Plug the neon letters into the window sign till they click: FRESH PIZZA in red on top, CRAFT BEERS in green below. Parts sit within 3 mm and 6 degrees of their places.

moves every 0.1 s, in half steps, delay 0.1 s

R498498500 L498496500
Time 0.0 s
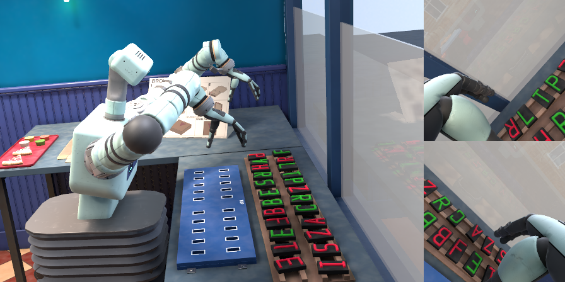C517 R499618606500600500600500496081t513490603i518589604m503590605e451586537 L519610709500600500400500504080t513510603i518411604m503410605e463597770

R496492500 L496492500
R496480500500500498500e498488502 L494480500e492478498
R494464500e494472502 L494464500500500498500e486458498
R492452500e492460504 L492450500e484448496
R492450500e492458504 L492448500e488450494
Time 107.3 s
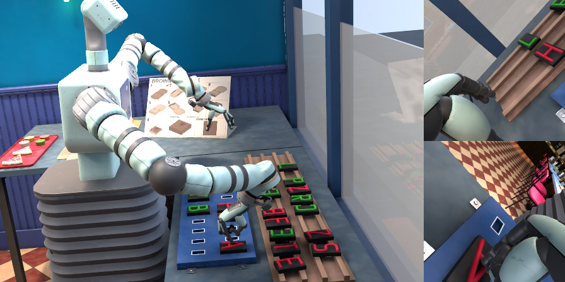C517 R498677572500600500400500499000t518537567i514540604m505537563e463614539 L495649755501600500400501498080t513509604i518413605m503411605e417563780

R500500500
R500494502
R500488500i499501501
R498482500i500498500
R498486500i501496499
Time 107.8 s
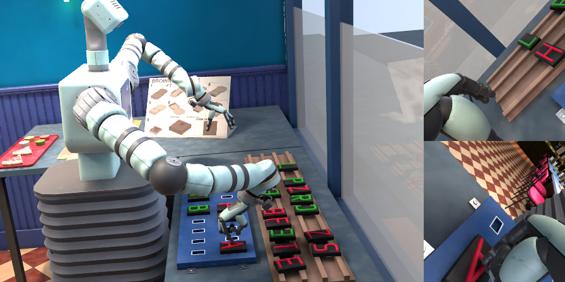C517 R498676572500600500400500499000t518537567i514542605m505537563e463613539 L495649754501600500400501498080t513509604i518413605m503411605e417562780

Ri500498500
hold
hold
hold
Rt500500505i499507502m500500502
Rt499497519i498521504m499502515
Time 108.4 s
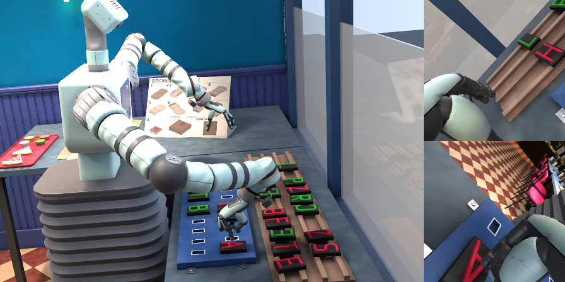C517 R499675572500600500400500499000t518537567i515539604m505537563e463612539 L495649754501600500400501498080t513509604i518413605m503411605e417562780

Rt497480534i499536503m499516532
Rt496460531i503542499m499543538
Rt496458518m499546527
Rt498471503i503518496m499537510
Rt499485498i502507498m500519501
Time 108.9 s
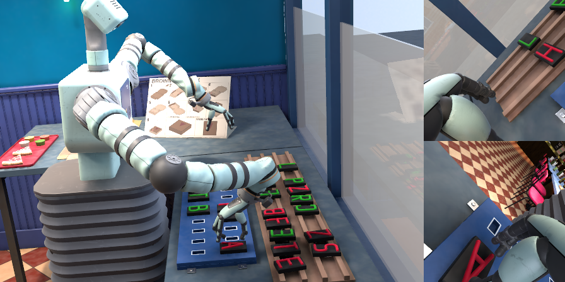C517 R498675572500600500400500499060t514504605i516582606m504571605e463612539 L495649754501600500400501498080t513509604i518413605m503411605e417562780

Rm500508499
Rt500499500i501500500m500501499
R504494500500510500500
R512490500500522500500m500499500
R530486503500544500500
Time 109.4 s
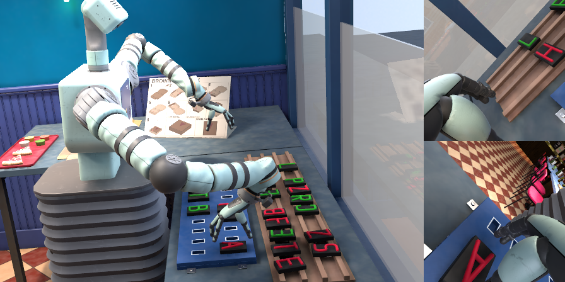C517 R499674572500600500400500502081t513490604i518588605m503588605e463612539 L495649754501600500400501498080t513509604i518413605m503411605e417562780

R546482505500568500500
R556484505500582500500
R558490505500588498500
R558494507500588498500
R558496507500588498500
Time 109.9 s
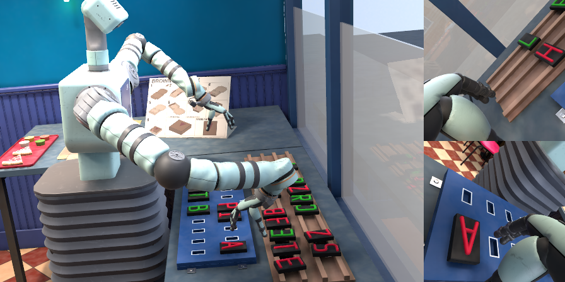C517 R512671574499600500421500561081t513491604i518588605m503588605e466611540 L495649754501600500400501498080t513509604i518413605m503411605e417562780

R558496507500588498500
R558498505500588498500
R558498505500588498500
R558498507500588498500
R558498507500588498500
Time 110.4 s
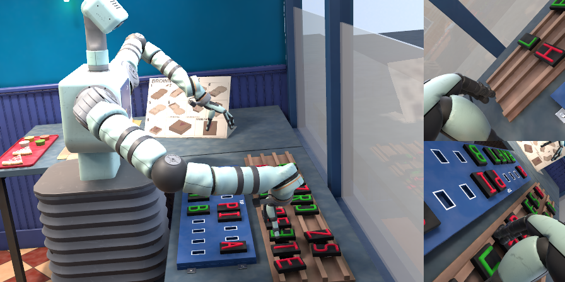C517 R528671576499600500492500600081t513491604i518588604m503588605e464613540 L495649754501600500400501498080t513509604i518413605m503411605e417562780

R558498507500588498500
R558496507500588498500
R558496507500588498500
R558498507498588498500
R558502509498586498500
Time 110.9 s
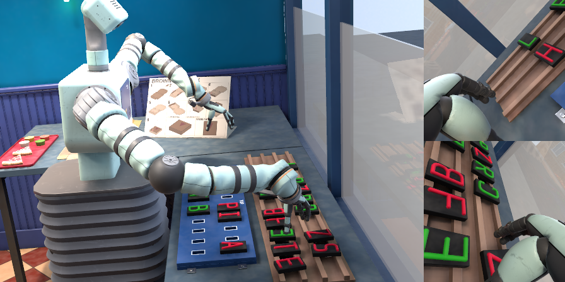C517 R545671577498600500569501573081t513491604i518588604m503588605e463612538 L495649754501600500400501498080t513509604i518413605m503411605e417562780

R554504509500578496500
R546506507500568496500
R530508505498548498500
R514506502498526498500
R504502502498512498500
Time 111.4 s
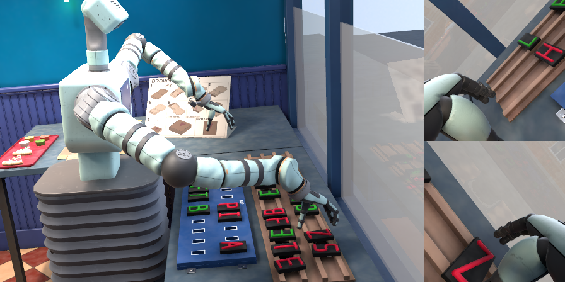C517 R558673579499600501599501515081t513491604i518588604m503588605e470612546 L495649754501600500400501498080t513509604i518413605m503411605e417562780

hold
hold
R498508500500498500500
R498520502
R498522502
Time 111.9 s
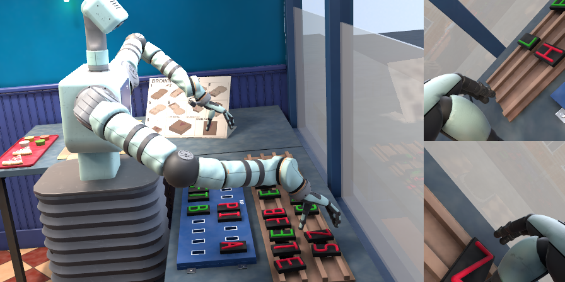C517 R559675579500600500600500510081t513491604i518588604m503588605e470613548 L495649754501600500400501498080t513509604i518413605m503411605e417562780

R496520498
R496514498
R498508500
hold
R498498498
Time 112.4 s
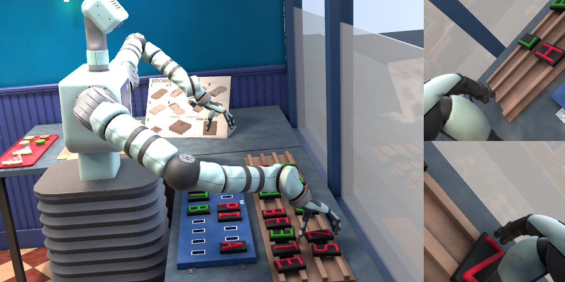C517 R559680580500600500599500510081t513491604i518588604m503588605e470616550 L495649754501600500400501498080t513509604i518413605m503411605e417562780

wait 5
R496496498
hold
R498496500
hold
hold
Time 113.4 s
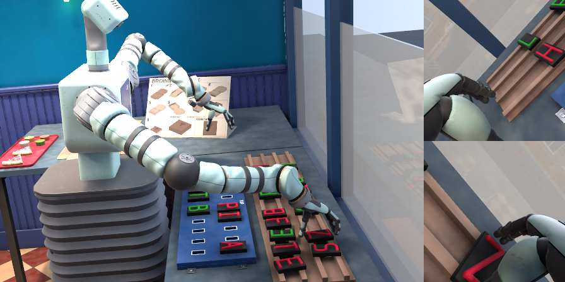C517 R559680580500600500599500510081t513491604i518588604m503588605e470616549 L495649754501600500400501498080t513509604i518413605m503411605e417562780

R498500498t500505501i500492501m500494500
R498502500t500511501i500487501m500489500
Rt500513500i500487500m500488500
R498498500t500504500i500499500m500500501
Rt500520502i499491502m500498501
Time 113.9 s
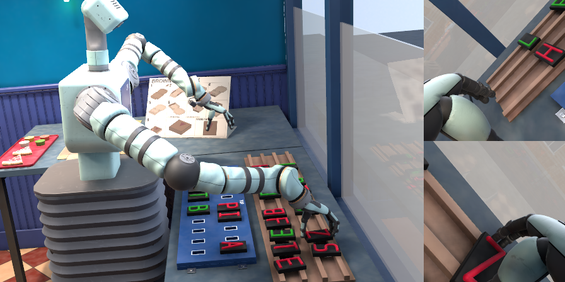C517 R559681580500600500599500510070t513497604i518579605m503580605e470616550 L495649754501600500400501498080t513509604i518413605m503411605e417562780

R498494498t501536499i499478501m500491500
R498482498t502543495i499471499m500485498
R496470500i499470499
R484458500t503542494i499469498m500484499
R468452503
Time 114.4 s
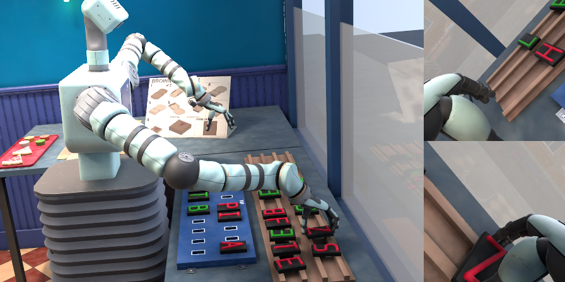C517 R559677580500600500599500510068t513500605i517580606m503581605e470615548 L495649754501600500400501498080t513509604i518413605m503411605e417562780

R436460507500502500500t503543493i500470498m501486499
R408474510500504500500
R394486510500504500500
R390494512500504500500
R390498512502504502500
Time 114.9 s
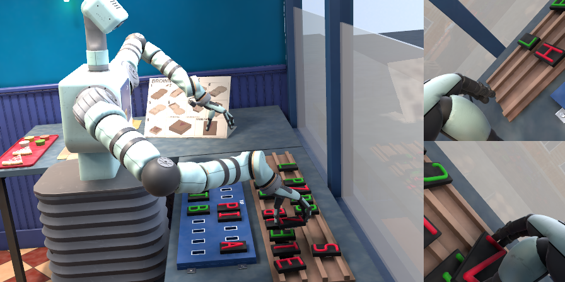C517 R538669582501600499600499507068t513500605i518579606m504580606e459612535 L495649754501600500400501498080t513509604i518413605m503411605e417562780

R390500512502504502500
R390502512500504502500e449496469
R392504512500504502500
R402510512500504502500
R418514511
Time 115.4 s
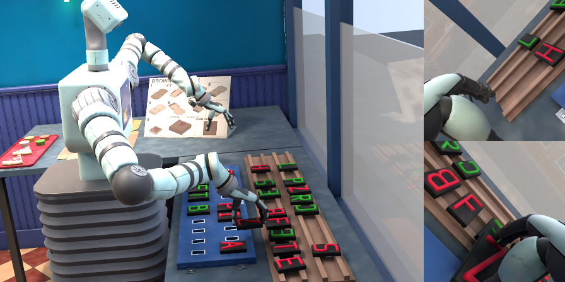C517 R508670586501600500600499503068t513500605i518579606m504580606e443612525 L495649754501600500400501498080t513509604i518413605m503411605e417562780

R446514505500502502500
R472510504
R488504502
hold
hold
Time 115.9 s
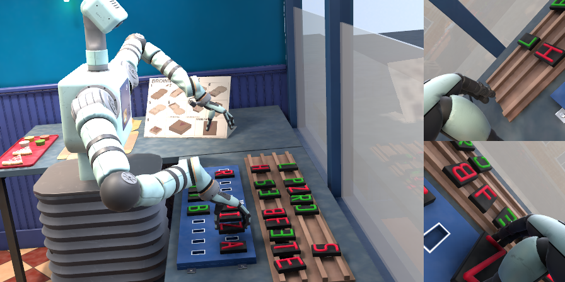C517 R498673587500600500600500502068t513500605i518579606m504580606e437615524 L495649754501600500400501498080t513509604i518413605m503411605e417563780

hold
R496508500500502500500
R496518500502506498500
R496518500
R498514500
R498512500
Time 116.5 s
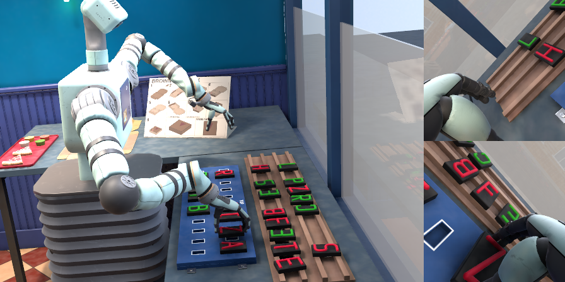C517 R498676587501600501600499500068t513500605i518579606m504580606e436617525 L495649754501600500400501498080t513509604i518413605m503411605e417562780

R498512500
R498512500
R498510498
R498510498
R498514498
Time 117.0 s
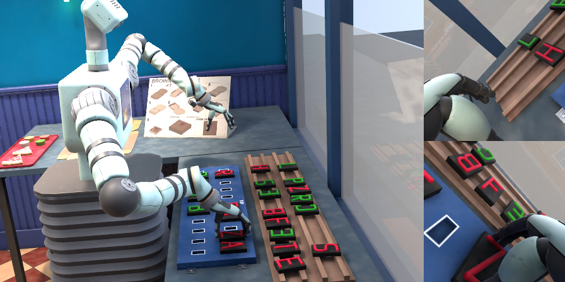C517 R498680587501600501600499500067t513500605i518580606m504581605e435619525 L495649754501600500400501498080t513509604i518413605m503411605e417562780

R496516498
R496518498i499472498
R498518498
hold
hold
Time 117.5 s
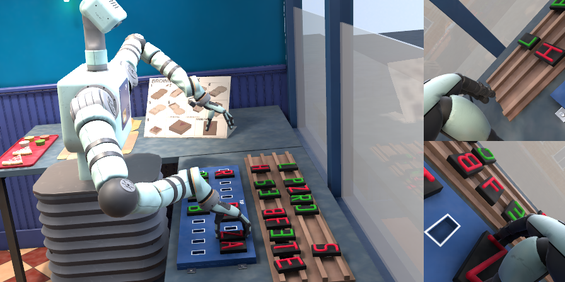C517 R498681587501600501600499500068t512500605i518580606m504581605e435620526 L495649755501600500400501498080t513509604i518413605m503411605e417563781

R498508498t501522500i500485501m500493500
R498500498500500500500t500499500i500499500m500499500e502496498
R498496498i500501500m500501500
R498492498t500499500i500501500m500501500
R496484500t500499500i500502500m500502500
R498474500t500499500i500502500m500503500
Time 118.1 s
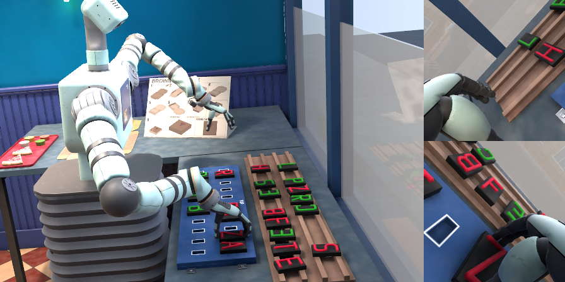C517 R498680587501600501600499500072t513497605i518582605m504583605e435619525 L495649754500600500400500498080t513509604i518413605m503411605e417563780

R510464498t500495499i500505499m500505500
R528460496
R560468493500502500500t500496499i500503500
R586480491500504500500
R598490492500506500500t500498500
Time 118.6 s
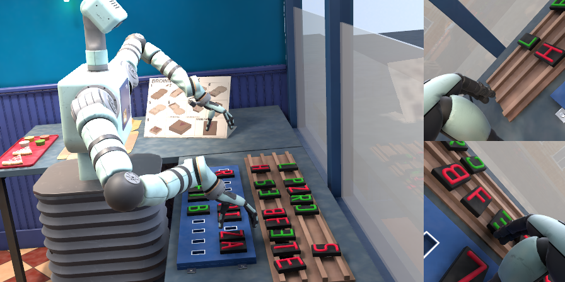C517 R505672587501600500600499499081t513493604i518588604m504588605e440616525 L495649754501600500400501498080t513509604i518413605m503411605e417563780

R598498492e559500533
R588504492500504500500
R574506491
R548506495
R524506498500502498500
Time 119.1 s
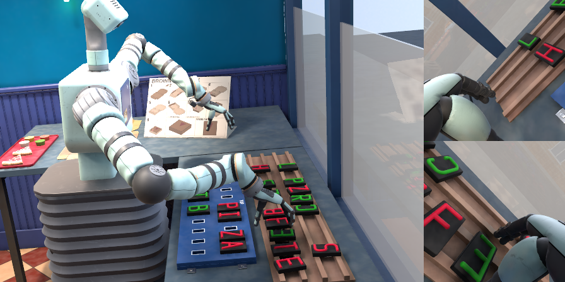C517 R530673585500600500600500495081t513491604i518588605m504588605e454616533 L495649754501600500400501498080t513509604i518413605m503411605e417562780

R508504498
hold
hold
hold
R498508500
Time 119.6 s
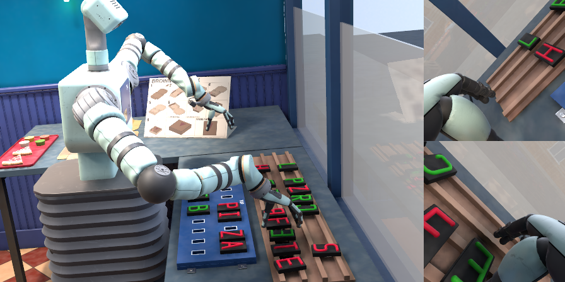C517 R534674584501600500600499494081t513491604i518588605m504588605e456617535 L495649754501600500400501498080t513509604i518413605m503411605e417562780

R498520502498500502500
R498524500
R498520500
R498514500
R498508498
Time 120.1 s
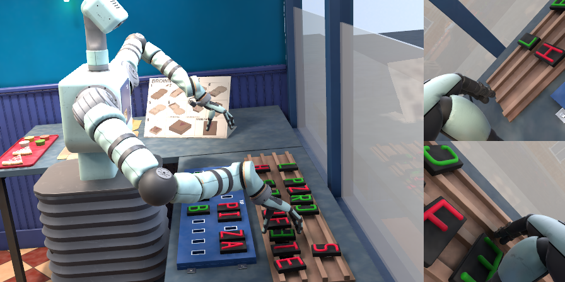C517 R534679585500600500600500494081t513491604i518588605m504588605e456619537 L495649754501600500400501498080t513509604i518413605m503411605e417562780

hold
hold
hold
R500500500t500508501i500494501m500494500
R500502500t500514501i500488501m500489500
Ri500488500m500488500
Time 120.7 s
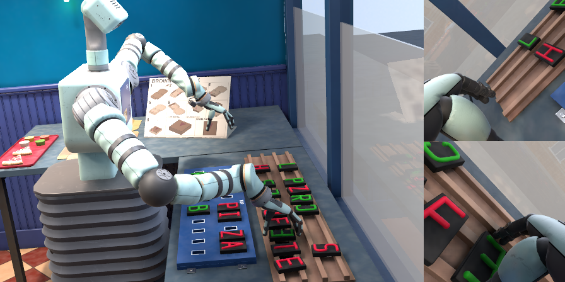C517 R534681585500600500600500494076t513495605i518584606m504585605e456620538 L495649754501600500400501498080t513509604i518413605m503411605e417562780

Rt500506501i500497500m500499500
Rt501524501i499488502m500496500
R498494500t502541496i499477501m500490500
R500484500t503544494i499472500m500486500
R498470498500498498500t503543492i499470498m500484499
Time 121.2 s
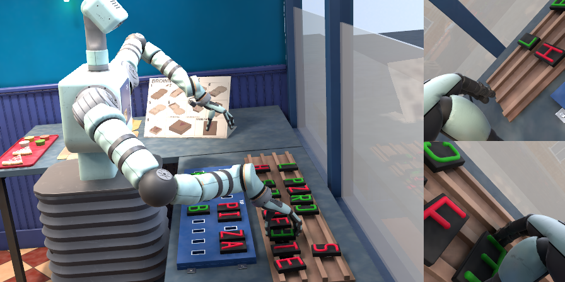C517 R534680585500600499600500494068t512501605i517581606m503582605e456620538 L495649754501600500400501498080t513509604i518413605m503411605e417562780

R492456500500488498500
R482452504500476500500
R466460509500454502500
R454474513502432500500
R446486513502420500500
